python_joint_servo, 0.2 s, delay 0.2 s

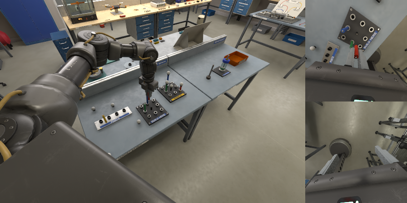R joints -24 121 15 119 -65 18 133, 391 -498 374, 0 0 -100, 0 -100 0, 110. L joints 88 36 -108 73 -72 4 -60, 591 360 193, 0 0 -100, -13 -99 0, 12. Torso joints 934. Base. Head 32 49. Camera 117 41 777, 56 35 -75, 52 -85 0
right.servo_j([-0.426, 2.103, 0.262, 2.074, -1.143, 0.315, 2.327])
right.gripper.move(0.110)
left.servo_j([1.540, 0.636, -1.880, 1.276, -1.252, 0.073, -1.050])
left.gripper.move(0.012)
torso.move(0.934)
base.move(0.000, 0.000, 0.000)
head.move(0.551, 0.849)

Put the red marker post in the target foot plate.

right.servo_j([-0.426, 2.104, 0.263, 2.077, -1.143, 0.314, 2.331])
left.servo_j([1.481, 0.382, -1.971, 0.965, -1.164, 0.171, -0.971])
left.gripper.move(0.000)
head.move(0.549, 0.849)
